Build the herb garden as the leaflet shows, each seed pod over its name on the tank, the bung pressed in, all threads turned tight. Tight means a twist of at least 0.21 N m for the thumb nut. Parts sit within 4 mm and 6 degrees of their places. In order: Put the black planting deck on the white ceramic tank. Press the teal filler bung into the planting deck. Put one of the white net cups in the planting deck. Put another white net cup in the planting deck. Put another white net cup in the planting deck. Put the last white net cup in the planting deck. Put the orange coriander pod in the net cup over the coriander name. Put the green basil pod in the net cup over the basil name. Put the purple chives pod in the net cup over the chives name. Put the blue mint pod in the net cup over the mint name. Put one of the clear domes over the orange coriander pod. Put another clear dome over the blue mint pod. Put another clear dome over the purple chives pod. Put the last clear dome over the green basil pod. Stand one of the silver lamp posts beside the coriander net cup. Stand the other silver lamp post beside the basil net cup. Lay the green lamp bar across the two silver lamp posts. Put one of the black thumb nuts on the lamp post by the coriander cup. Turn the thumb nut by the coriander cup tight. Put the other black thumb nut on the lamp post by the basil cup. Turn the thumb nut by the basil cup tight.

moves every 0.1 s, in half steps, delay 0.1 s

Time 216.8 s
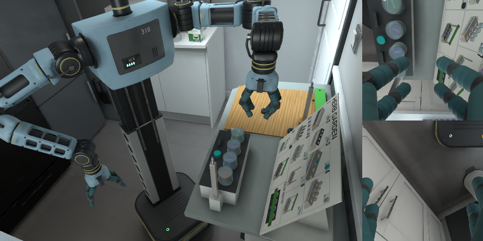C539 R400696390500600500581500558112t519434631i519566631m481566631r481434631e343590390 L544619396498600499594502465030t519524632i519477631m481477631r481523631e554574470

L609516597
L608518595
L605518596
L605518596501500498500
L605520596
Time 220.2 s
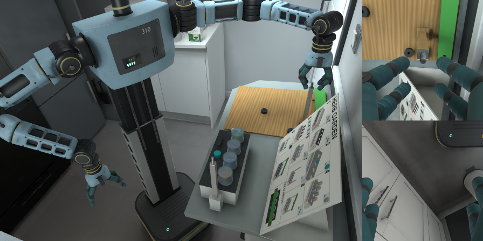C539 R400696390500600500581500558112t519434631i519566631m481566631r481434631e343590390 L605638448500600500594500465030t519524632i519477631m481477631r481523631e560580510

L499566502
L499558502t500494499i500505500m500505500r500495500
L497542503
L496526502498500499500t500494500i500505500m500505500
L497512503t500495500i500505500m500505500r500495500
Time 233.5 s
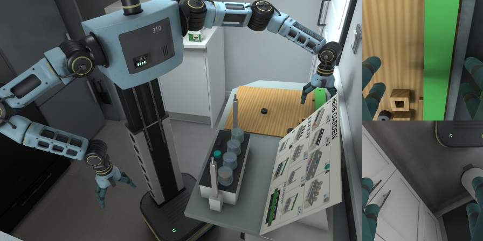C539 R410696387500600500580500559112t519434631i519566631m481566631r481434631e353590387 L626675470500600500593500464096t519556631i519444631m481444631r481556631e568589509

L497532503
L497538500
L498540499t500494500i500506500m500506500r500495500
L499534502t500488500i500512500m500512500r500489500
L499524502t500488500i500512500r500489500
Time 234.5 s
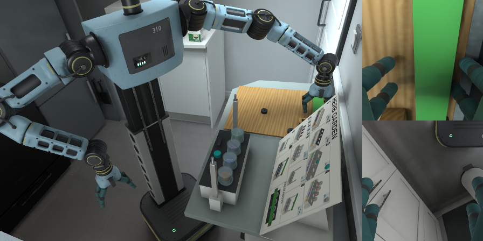C539 R410696387500600500580500559112t519434631i519566631m481566631r481434631e353590387 L626686470500600500593500464072t519550631i519462631m481461631r481541631e567595504

Li500511500m500512500
Lt500482500i500521494m500522494r500472496
L497500500t500495500i500504500m500504500r500496500
Lt500488500m500500501r500489500
Lt500488500r500505500
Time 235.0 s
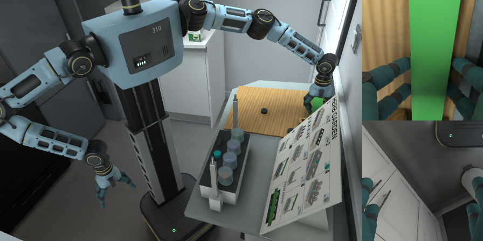C539 R410696387500600500580500559112t519434631i519566631m481566631r481434631e353590387 L626686470500600500593500464046t519543631i519480630m481480630r481536631e567595504

Lt500488500
L499498502t500494499i500503499m500504499r500497499
Lt500485496i500529488m500530487r500468492
Lt500470489i500547470m500548469r500448477
Lt500461482i500552457m500552456r500443465
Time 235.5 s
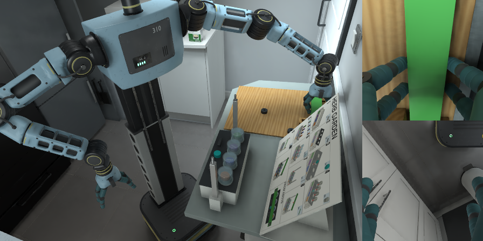C539 R410696387500600500580500559112t519434631i519566631m481566631r481434631e353590387 L626686470500600500593500464039t519533631i519478631m481478631r481533631e567595503

Li500550458m500551457r500444465
Lm500551458
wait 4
L497496500
hold
hold
L497496500
hold
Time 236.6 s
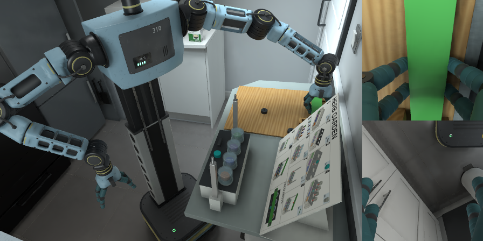C539 R410696387500600500580500559112t519434631i519566631m481566631r481434631e353590387 L626686470500600500593500464036t519532630i519480630m481480631r481532631e567595503

hold
L497484500
L497466500
L496434502
L489406504
L469386508
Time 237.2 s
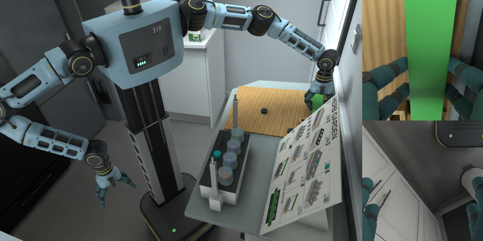C539 R410696387500600500580500559112t519434631i519566631m481566631r481434631e353590387 L626680470500600500593500464036t519532630i519480630m481479631r481532631e567593506

L446382511
L420390513
L404400510
L392410500
L387418487
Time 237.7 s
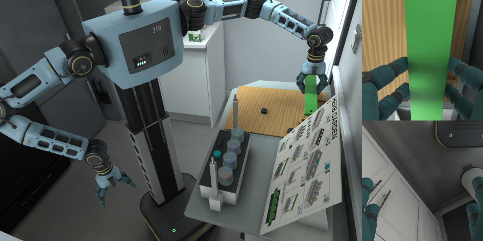C539 R410696387500600500580500559112t519434631i519566631m481566631r481434631e353590387 L613657472501600500593499464036t519532630i519480630m481479631r481532631e564581525

L386424473
L386430460
L388436446
L393440434
L396444424
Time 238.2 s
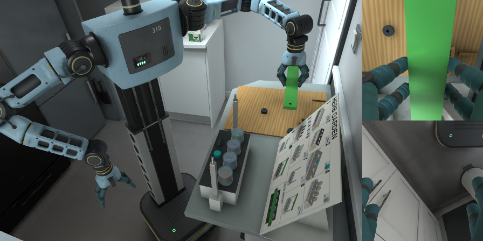C539 R410696387500600500580500559112t519434631i519566631m481566631r481434631e353590387 L589642464501600500593499464036t519532630i519480630m481479631r481532631e559576535

L400448417
L403454411
L405456405e537506421
L406460404e536504407
L406462404499500502500e532498398
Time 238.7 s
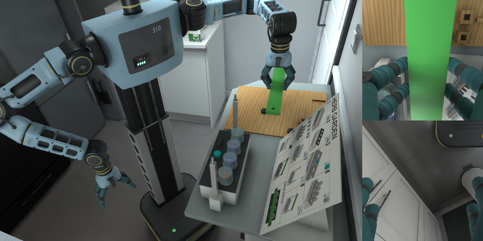C539 R410696387500600500580500559112t519434631i519566631m481566631r481434631e353590387 L569632446501600500593499464036t519532630i519480630m481479631r481532631e565578524

L405466405
L404468407
L401472407
L398474410
L396478413
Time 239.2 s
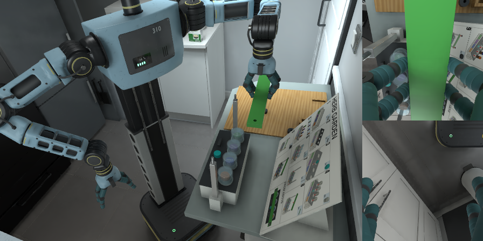C539 R410696387500600500580500559112t519434631i519566631m481566631r481434631e353590386 L549625426500600500594500465036t519532630i519480630m481479631r481532631e570578501

L392482417
L389488420
L389496426
L402506436
L417516450e467504424
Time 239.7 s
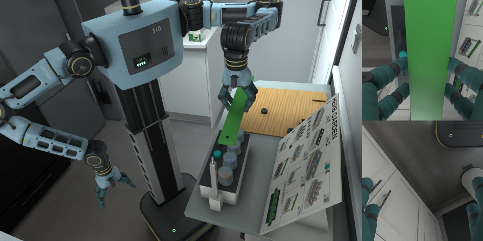C539 R410696387500600500580500559112t519434631i519566631m481566631r481434631e353590386 L526623408500600500594500465036t519532630i519480630m481479631r481532631e566577475

L444522467e475506449
L469522484e487508475
L487516497e494508489
Lt500462484m500551457e500504500
hold
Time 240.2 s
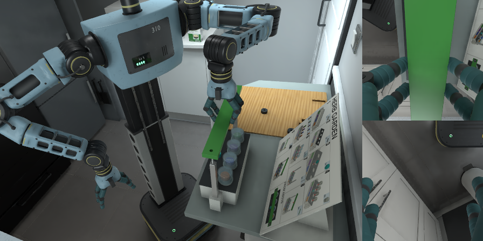C539 R410696387500600500580500559112t519434631i519566631m481566631r481434631e353590387 L516627402500600500593500465036t519532630i519480630m481479631r481532631e561579464

hold
hold
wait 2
L503498505
hold
hold
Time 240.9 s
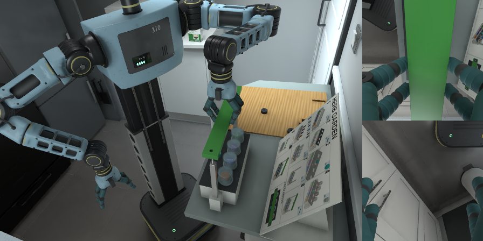C539 R410696387500600500580500559112t519434631i519566631m481566631r481434631e353590387 L516627402500600500593500464036t519532630i519480630m481480631r481532631e561579464

L502498504
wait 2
L500500500497500500500
L498504499
L498506499
L499508502
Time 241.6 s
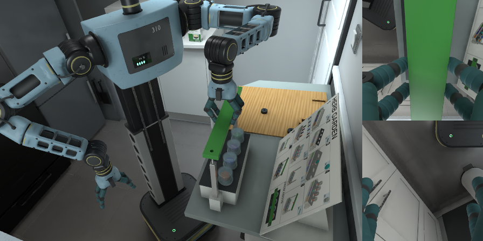C539 R410696387500600500580500559112t519434631i519566631m481566631r481434631e353590387 L516628401500600499593500464036t519532630i519480630m481480631r481532631e561579464

L500508503
L500508503
L500510503
L499510504
L500510506
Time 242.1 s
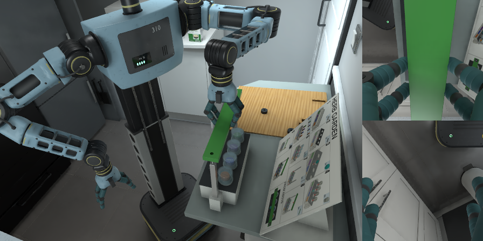C539 R410696387500600500580500559112t519434631i519566631m481566631r481434631e353590387 L516630401500600499593500465036t519532630i519480630m481480631r481532631e561580464

L502508504
L502506504
hold
hold
hold
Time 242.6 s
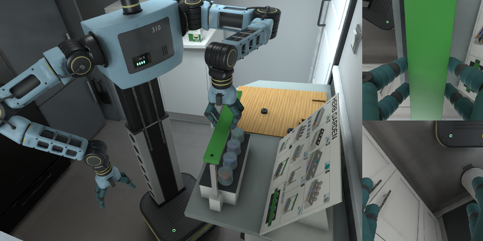C539 R410696387500600500580500559112t519434631i519566631m481566631r481434631e353590387 L516632401500600499593500465036t519532630i519480630m481480631r481532631e561581465

L500504503
L500512503
L500520503
L499522504
L499518504
L500512503
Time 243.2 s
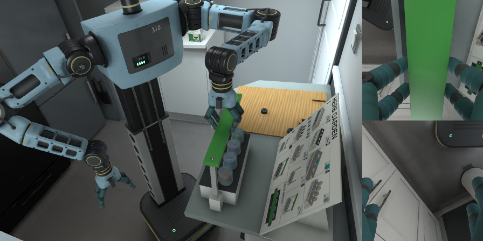C539 R410696387500600500580500559112t519434631i519566631m481566631r481434631e353590387 L516635401500600499593500464036t519532630i519480630m481480631r481532631e561582465

hold
L500502503t499471490i501543471m501543471r501454477
Lt500490498i500517494m500517494r500482496
L502498504t500501500i500499500m500499500r500501500
Lt501503500i500497500m500497500r500503500
Lt500504500i500495500m500495500r500504500
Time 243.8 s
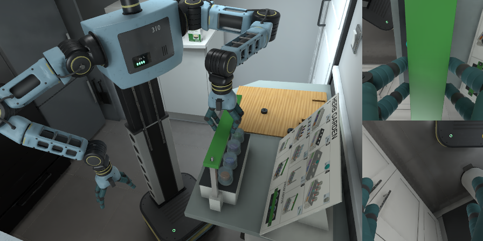C539 R410696387500600500580500559112t519434631i519566631m481566631r481434631e353590387 L516636401500600499594500465040t519534630i519478631m481478631r481534631e561583465

L500500503t500511501i500480500m500480500r500511500
L500498503i500480500m500480500
L499486504t500503501i500486500m500486500r500504500
L499468504i500495500m500495500r500499500
L503438508
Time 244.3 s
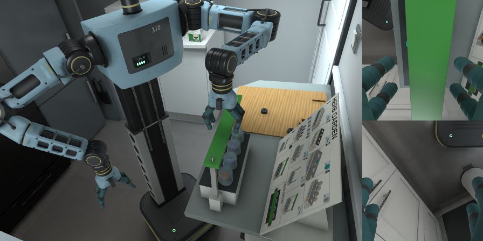C539 R410696387500600500580500559112t519434631i519566631m481566631r481434631e353590387 L516636401500600499593500465068t519544631i519460631m481460631r481544631e561583465

L510416516
L530416545
L551436576t500495500i500506500m500505500r500494500
L569464601t500489500i500511500m500511500r500488500
L578486615t500499500i500502500m500501500r500498500
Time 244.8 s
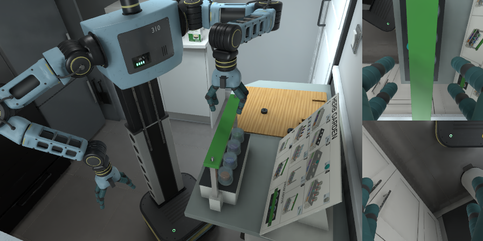C539 R410696387500600500580500559112t519434631i519566631m481566631r481434631e353590387 L522620409500600498593499464062t519539631i519461631m481461631r481539631e564577471

L581504617503500500500t500489498i500518497m500518497r500482497
L580514616t500495500i500504500m500505500r500496500
L577524613t500484497i500522495m500523495r500478495
L576532611t500500501i500497501m500498501r500502501
L576540611
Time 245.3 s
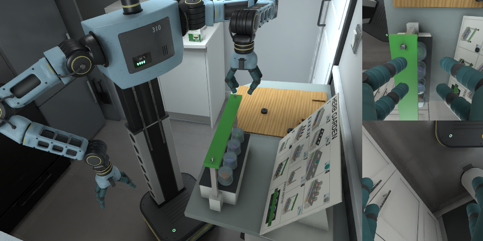C539 R410696387500600500580500559112t519434631i519566631m481566631r481434631e353590387 L539622432500600498593500464031t519525630i519478629m481478630r481522629e570577500

L575544609503500500500i500491502r500509502
L572550609
L570558605m500498500
L569566601
L565572596e447488586
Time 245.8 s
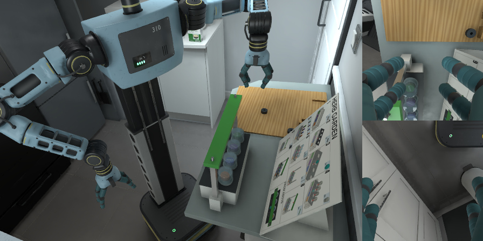C539 R410696387500600500580500559112t519434631i519566631m481566631r481434631e353590387 L553631452499600499593500464043t519530632i519471631m481471631r481529631e563576529

L561582589e453492570
L556592582
L548602573501500498500
L540608561
L527604545
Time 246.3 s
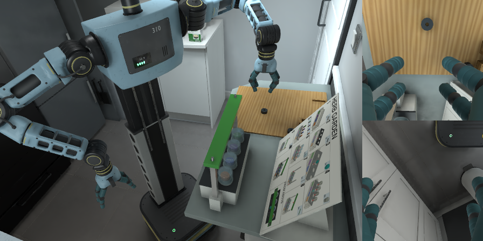C539 R410696387500600500580500559112t519434631i519566631m481566631r481434631e353590387 L567652472499600499593501464043t519530632i519471631m481470631r481529631e553574543

L518592528
L508570515
L502546507
L499524502
hold
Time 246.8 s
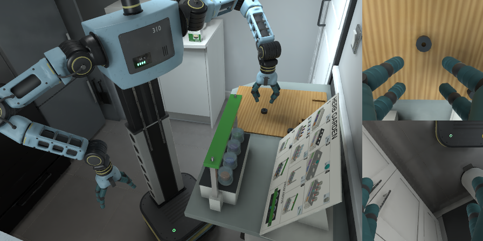C539 R410696387500600500580500559112t519434631i519566631m481566631r481434631e353590387 L571668477499600500593500464043t519530632i519471631m481470631r481529631e555575541

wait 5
L497498500
hold
hold
L497508500500506500500
L497518503500512500500
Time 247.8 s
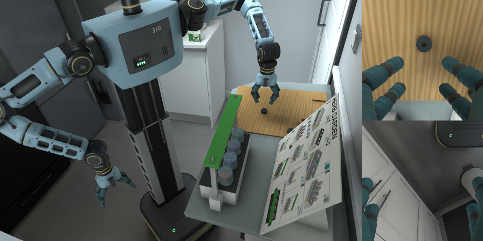C539 R410696387500600500580500559112t519434631i519566631m481566631r481434631e353590387 L571669477500600500593500464043t519530632i519470631m481470631r481529631e555576541

L497532503500520500500
L499538504500526500500
L499538504501524498500
L497534503501518498500
L497534503498510499500
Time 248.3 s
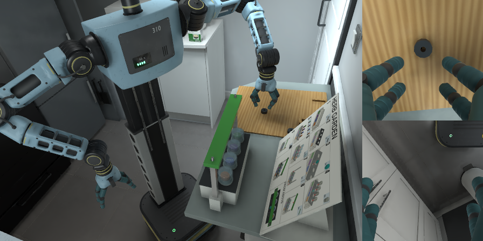C539 R410696387500600500580500559112t519434631i519566631m481566631r481434631e353590387 L571675477500600500588500452043t519530632i519471631m481470631r481529631e557577539

L497538503
L497544503
L499550502500500500500
L499544502
L499532502
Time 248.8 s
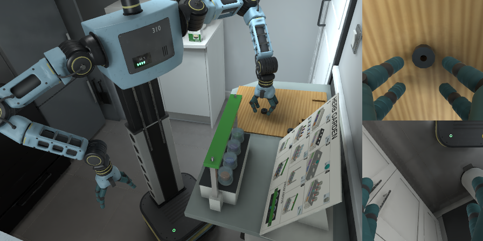C539 R410696387500600500580500559112t519434631i519566631m481566631r481434631e353590387 L570685477500600500585500448043t519530632i519471631m481470631r481529631e559580535

L499516502
hold
hold
Lt500493500i500506500m500506500r500494500
Lt500487500i500512500m500512500r500488500
Lt500487500i500512500m500512500
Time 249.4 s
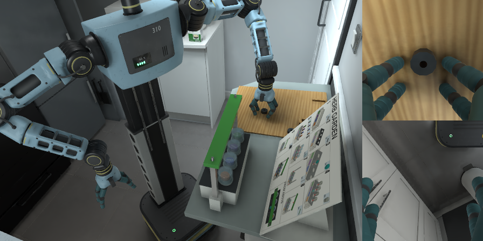C539 R410696387500600500580500559112t519434631i519566631m481566631r481434631e353590387 L570688477500600500585500448041t519529632i519471631m481471631r481529631e560582533

Lt500494500i500507500m500507500r500490500
Lt500499499i500500499m500506500r500495500
Lt500491497i500512496m500510497r500491497
Lt500477490i500531485m500528485r500474486
Lt500468482i500545470m500540471r500462472
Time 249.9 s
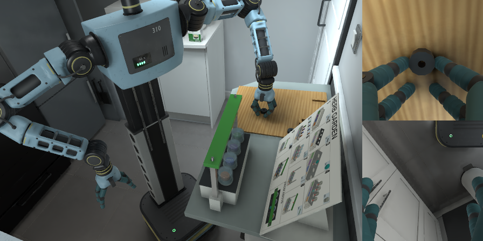C539 R410696387500600500580500559112t519434631i519566631m481566631r481434631e353590387 L570688477500600500586500448026t519520632i519478631m481483631r481516631e560582533

Lt500467481i500548467m500534473r500467474
Lt499470483i500547469m500528479r500472479
Lt499471484i500546470r500473480
hold
Lm500527480r500473481
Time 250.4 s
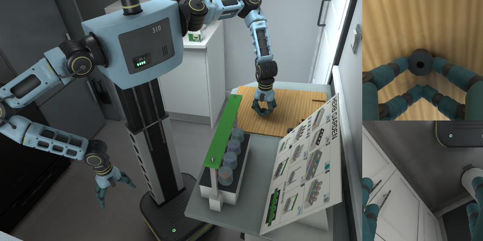C539 R410696387500600500580500559112t519434631i519566631m481566631r481434631e353590387 L570688477500600500586500448022t518516630i519479631m481495626r481505626e560582533

Lt501471485
hold
Li500545471
Lt500472485r500474481
Li500545472m500526481
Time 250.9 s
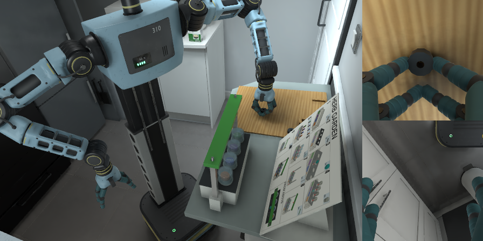C539 R410696387500600500580500559112t519434631i519566631m481566631r481434631e353590387 L570688477500600500586500448022t519516630i519478631m481495626r481505626e560582533

hold
L498492499
L498480493500498500500
L495460475500494500500
L493440449500488500500
L491426421500480500500
L488422400500476500500
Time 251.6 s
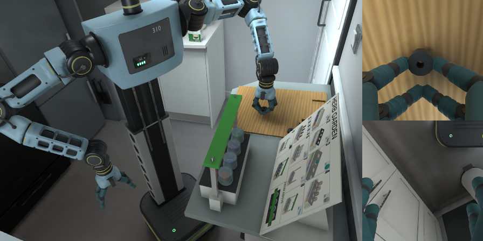C539 R410696387500600500580500559112t519434631i519566631m481566631r481434631e353590387 L570683473500600500587500451022t519516630i519478631m481495626r481505626e560581533

L485424389500472500500
L480426382500470500500t500473486i500544472r500475482e532512430
L475428381500470500500e532508417
L473430382500468500500
L469432383500468500500
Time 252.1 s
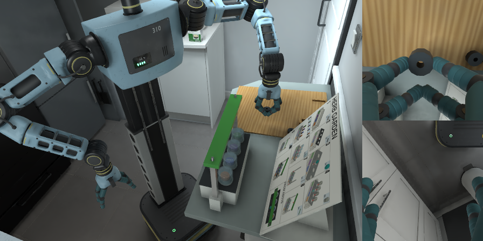C539 R410696387500600500580500559112t519434631i519566631m481566631r481434631e353590387 L567667450500600500595500469022t519517630i519479631m481495626r481505626e565584521

L463434384500468500500
L459436383498468499500
L456436383498468499500
L452438385498468499500
L447438386499466502500
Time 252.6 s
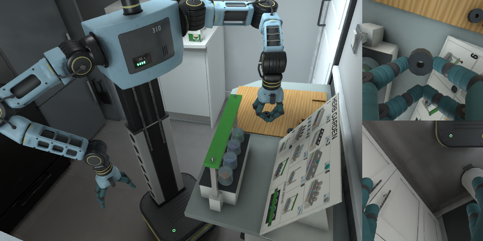C539 R410696387500600500580500559112t519434631i519566631m481566631r481434631e353590387 L559653425500600501600500493022t519517630i519479631m481495626r481505626e569585499

L441440388499466502500
L436440390497466500500e476484387
L434442393498466499500e466480383
L430442395498466499500e457476387
L426444396498468499500
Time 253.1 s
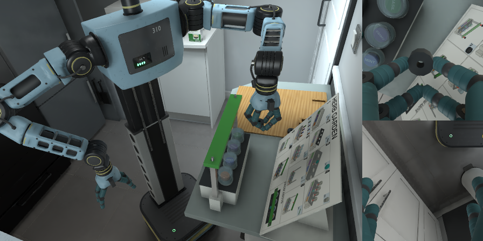C539 R410696387500600500580500559112t519434631i519566631m481566631r481434631e353590387 L547640400500600501598500518022t519516630i519479631m481495626r481505626e565583475

L423446399497468500500
L419446401497468500500i500545471
L415448406497466500500
L411450407498466499500
L408454410498466499500
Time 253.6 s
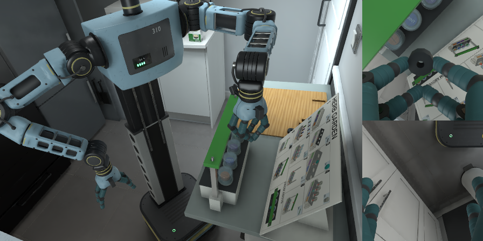C539 R410696387500600500580500559112t519434631i519566631m481566631r481434631e353590386 L532630380500600501592500539022t519517630i519479631m481495626r481505626e552578452

L410460417497470500500
L419466428497472500500
L435478444497478500500
L455488464497486500500
L473498482497492500500
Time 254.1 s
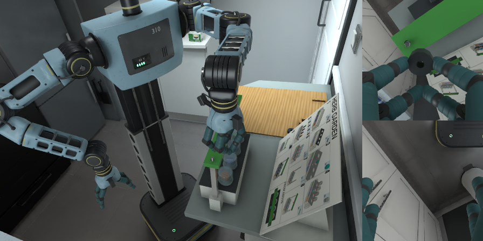C539 R410696387500600500580500559112t519434631i519566631m481566631r481434631e353590386 L512621361500600501580499560022t519517630i519479631m481495626r481505626e529573435

hold
hold
hold
hold
hold
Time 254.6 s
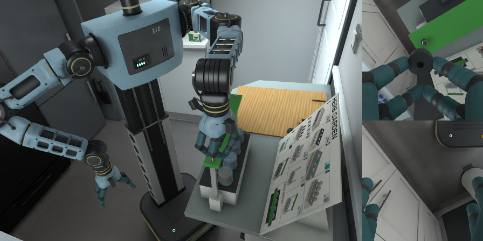C539 R410696387500600500580500559112t519434631i519566631m481566631r481434631e353590386 L508621358500600500578500563022t519517630i519479631m481495626r481505626e523572433

hold
Lt499473487i500545470
hold
L503498505
hold
L502498507t500473487i500544471m500525482
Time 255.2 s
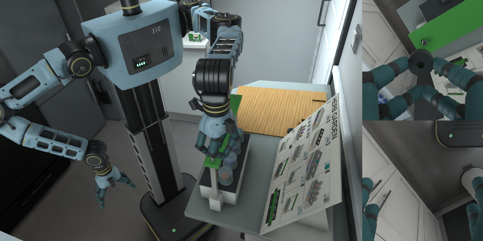C539 R410696387500600500580500559112t519434631i519566631m481566631r481434631e353590386 L508621358500600500578500563022t518517630i519479631m481495626r481505626e523572433

hold
Lt500474488i500543472m500525483r500476483
hold
L500500506
L497504510i500543473m500524483r500476484
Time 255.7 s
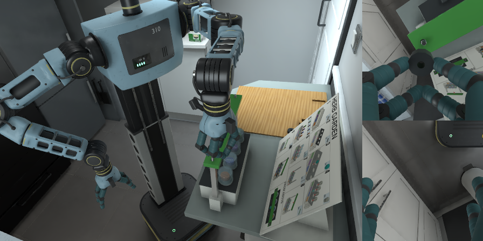C539 R410696387500600500580500559112t519434631i519566631m481566631r481434631e353590386 L508621358500600500578500563022t518517631i519479631m481495626r481505626e524572434

L494510516i500542474
L493518520t500474488m500523484r500477485
L495526522t500475488
L497530516
L499530510
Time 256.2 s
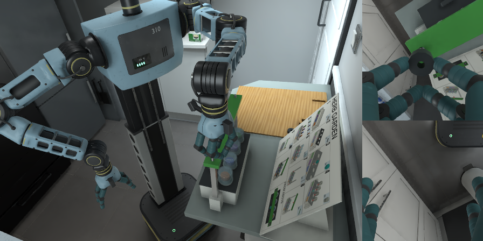C539 R410696387500600500580500559112t519434631i519566631m481566631r481434631e353590386 L507624361500600500578500563022t518517631i519479631m481495626r481505626e528574435

L500526506
L499520504
L499516504
L499514504
L500512506
